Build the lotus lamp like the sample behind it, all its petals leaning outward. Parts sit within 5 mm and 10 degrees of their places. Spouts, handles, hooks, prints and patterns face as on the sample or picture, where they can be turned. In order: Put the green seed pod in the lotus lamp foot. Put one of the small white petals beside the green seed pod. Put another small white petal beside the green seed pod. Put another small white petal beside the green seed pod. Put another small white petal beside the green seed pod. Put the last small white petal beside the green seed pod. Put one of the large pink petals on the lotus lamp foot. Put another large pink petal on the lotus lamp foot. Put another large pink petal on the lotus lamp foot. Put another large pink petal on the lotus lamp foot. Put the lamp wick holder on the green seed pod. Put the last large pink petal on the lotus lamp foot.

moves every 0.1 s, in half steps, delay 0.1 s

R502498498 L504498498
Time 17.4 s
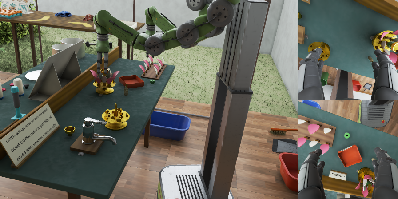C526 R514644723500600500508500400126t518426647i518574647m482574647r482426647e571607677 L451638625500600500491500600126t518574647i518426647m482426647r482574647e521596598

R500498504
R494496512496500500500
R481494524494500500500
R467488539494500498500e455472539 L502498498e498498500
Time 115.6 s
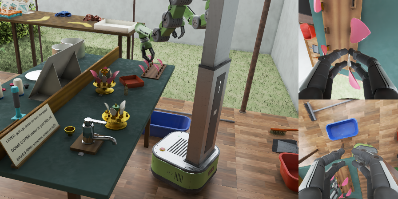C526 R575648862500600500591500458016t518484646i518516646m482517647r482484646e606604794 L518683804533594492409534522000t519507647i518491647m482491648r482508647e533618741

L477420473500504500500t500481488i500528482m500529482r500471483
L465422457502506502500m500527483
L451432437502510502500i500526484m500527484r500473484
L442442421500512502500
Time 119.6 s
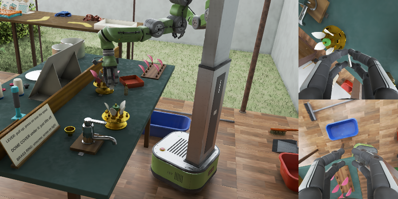C526 R575648862500600500591500458016t518484646i518516646m482517647r482484646e606604794 L465656604512596476459527587000t519506645i518493646m482493646r482506646e517592668

L522540428498508500500
L517542450498506500500
L509536474e498518486
L504528492498502502500e502522496
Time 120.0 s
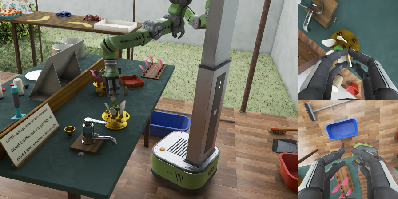C526 R575648862500600500591500458016t518484646i518516646m482517647r482484646e606604794 L469664589511596475465527589000t519506645i518493646m482493646r482506646e516592659

Re500502500 L502518498t499485492i501523486m501523487r501477487e502520500
L504510500t499488494i501519490m501519490r501481491
L502506500i501519490m501519490r501481491
Li501519489m501519490r501481490
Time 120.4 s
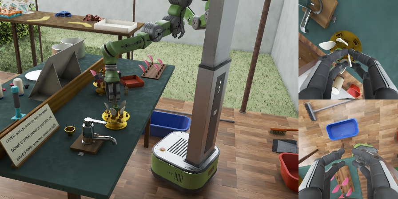C526 R575648862500600500591500458016t518484646i518516646m482517647r482484646e606604794 L469669587510596474465528590000t518506646i518493646m482493646r482506646e516596658

Li501519489m501519490r501481490
hold
hold
hold
L504496502
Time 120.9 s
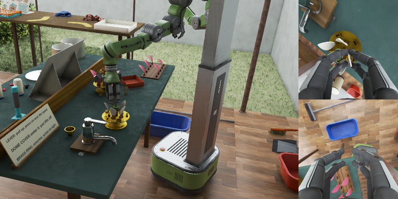C526 R575648862500600500591500458016t518484646i518516646m482517647r482484646e606604794 L469670587510596474465528590000t518506646i518493646m482493646r482506646e516596658

L506496504
hold
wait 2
L502498500
L498496500502500500500
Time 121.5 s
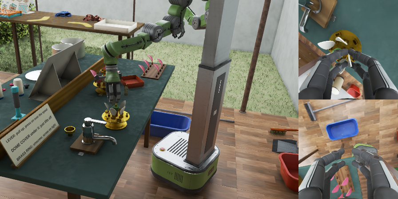C526 R575648862500600500591500458016t518484646i518516646m482517647r482484646e606604794 L470669588510596474465528590000t518506646i518493646m482493646r482506646e516596659

L494492498504500500500
hold
L500498500
L502504500
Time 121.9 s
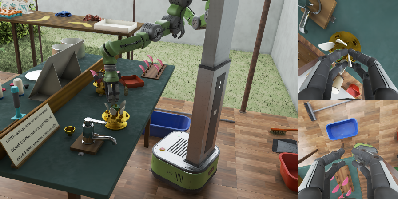C526 R575648862500600500591500458016t518484646i518516646m482517647r482484646e606604794 L469669587510596476465526590000t518506646i518493646m482493646r482506646e515595657

L502508500
L502510500
L502510500
L502508500
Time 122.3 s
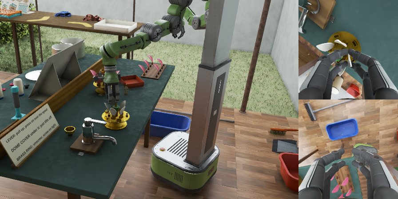C526 R575648862500600500591500458016t518484646i518516646m482517647r482484646e606604794 L469670587510597476465526590000t518506646i518493646m482493646r482506646e515595657

L504510502
L504512502t500486493i501522488m501522488r501478488
L504514502t500484491i501524486m501524486r501476486
L502498500t500483490i501527484m501527484r501474484
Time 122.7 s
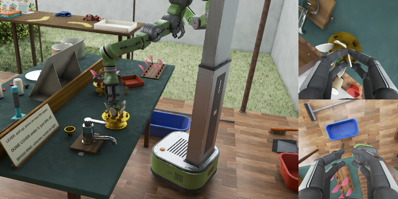C526 R575648862500600500591500458016t518484646i518516646m482517647r482484646e606604794 L468671587510596475465527590000t518506646i518493645m482493646r482506646e514595657

L502498500
hold
hold
hold
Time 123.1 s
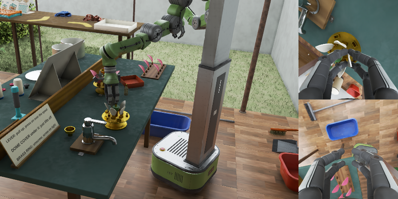C526 R575648862500600500591500458016t518484646i518516646m482517647r482484646e606604794 L468671587510596476465526590000t519505645i518493645m482493646r482506645e514595657

hold
L504494502t499486493i501524487m501523487r501477488
L504488500t499489494i501519490m501519490r501482491
L502484500i501519490m501519490
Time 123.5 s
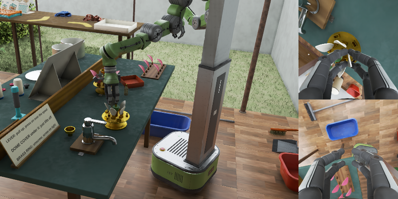C526 R575648862500600500591500458016t518484646i518516646m482517647r482484646e606604794 L468671587510596476465526590000t519505645i518493645m482493646r482506646e514595657

L502486500i501519490m501519490r501481490
L502490502i501519490m501519490r501481490
hold
hold
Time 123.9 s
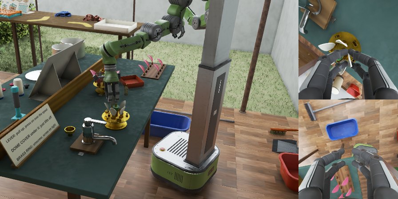C526 R575648862500600500591500458016t518484646i518516646m482517647r482484646e606604794 L468669587510596476465526590000t518506645i518493646m482493646r482506646e515595657

hold
hold
L506500500502498498500
L510502500502498496500
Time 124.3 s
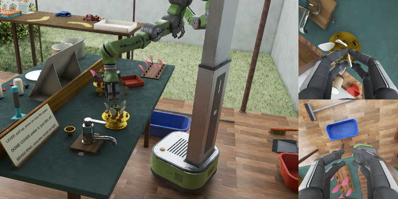C526 R575648862500600500591500458016t518484646i518516646m482517647r482484646e606604794 L468669587510597476465526590000t518506645i518493646m482493646r482506646e515595657

L508502500
L504502500
L502504500
L504508500
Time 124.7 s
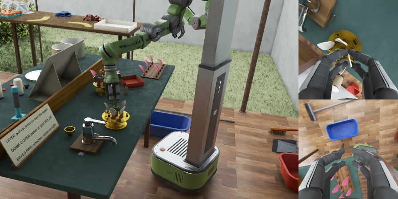C526 R575648862500600500591500458016t518484646i518516646m482517647r482484646e606604794 L469670587512597477465526590000t518506645i518493646m482493646r482506646e514594656

L504510500
L502510500
L502510500
L502510502
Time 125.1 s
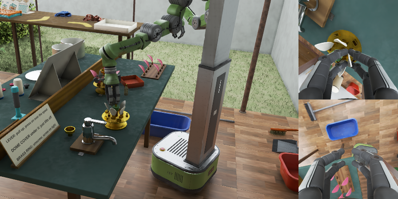C526 R575648862500600500591500458016t518484646i518516646m482517647r482484646e606604794 L469672587512596477465526590000t518506646i518493646m482493646r482506646e514595656

L502508500t500486493i500522488m500522488r500479489
hold
L502500500
hold
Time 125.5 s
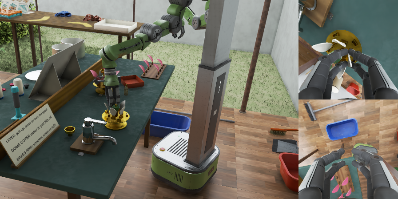C526 R575648862500600500591500458016t518484646i518516646m482517647r482484646e606604794 L469674587512596477465526590000t519506645i518493645m482493646r482506646e514595656

hold
L502498504496500500500t500492496i500512494m500513494r500488494
L500498506492500498500t500499500i500501500m500501500r500499500
Lt500501500i500499500m500499500r500501500
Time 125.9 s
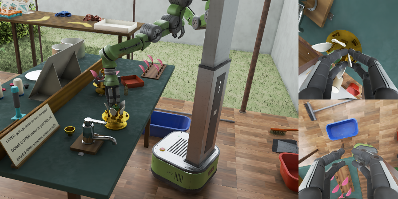C526 R575648862500600500591500458016t518484646i518516646m482517647r482484646e606604794 L469674587513596475465528590000t519506646i518493646m482493646r482507646e514596656

Lt500502500i500499500m500499500r500501500
Lt500502499i500499499m500498499r500501499
Lt500502499i500498499m500498499r500502499
Lt500506500i500493500m500493500r500508500
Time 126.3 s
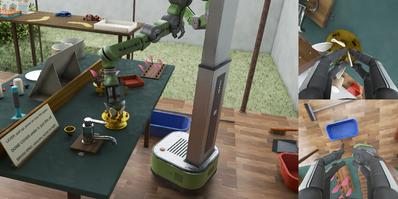C526 R575648862500600500591500458016t518484646i518516646m482517647r482484646e606604794 L469674588513595473465530589002t519509646i518491646m482490646r482509646e514597658

Lt500506501
L502496502t500505501i500495501
L502488506
L498476512t500502500
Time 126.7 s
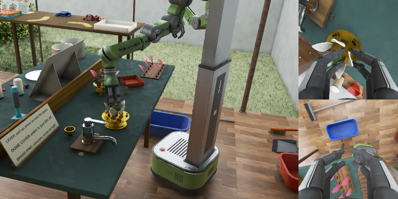C526 R575648862500600500591500458016t518484646i518516646m482517647r482484646e606604794 L469673588513596473465530589014t519515646i518484646m482484646r482516646e514597658

L493458524
L487444538500498498500
L477442561500494498500
R502500502 L466448581498490498500
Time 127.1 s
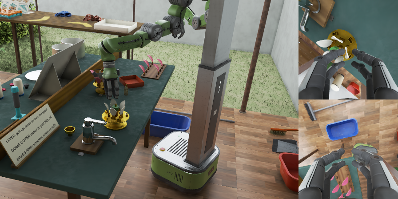C526 R575648862500600500591500458016t518484646i518516646m482517647r482484646e606604794 L467665593514595473465530589016t519517646i518484646m482484647r482517646e515595661

L460462595498488498500
L456472601500486496500
L454482605500484496500
L454488605498484496500
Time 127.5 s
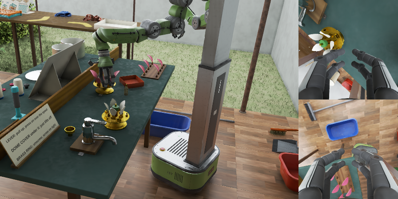C526 R575648862500600500591500458016t518484646i518516646m482517647r482484646e606604794 L459657613517595473458532585016t519517646i518484646m482484647r482517646e513594670

L456492607498484496500
L458494607500482496500
L462496609500482498500
L467498611500484498500
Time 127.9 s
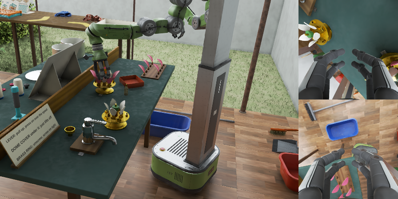C526 R575648862500600500591500458016t518484646i518516646m482517647r482484646e606604794 L450656635523594474449534579016t519517646i518484646m482484647r482517646e508592679

L473498611498484496500
L479498614498484496500
L485500614500484496500
L489502616500484496500
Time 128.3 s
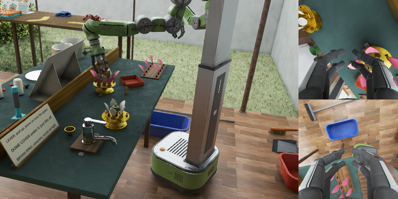C526 R575648862500600500591500458016t518484646i518516646m482517647r482484646e606604794 L444656659528593475441537572016t519517646i518484646m482484647r482517646e503591688

L495504614498484496500
L501504614498484496500
L507506614500484496500
L511506614500486496500
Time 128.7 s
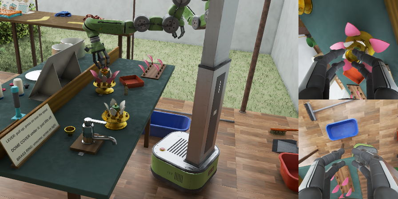C526 R575648862500600500591500458016t518484646i518516646m482517647r482484646e606604794 L444657682533591477434540564016t519517646i518484646m482484647r482517646e500591697

L515506614498486496500
L519508612498486496500
L525508613498486496500
L532510611500486496500
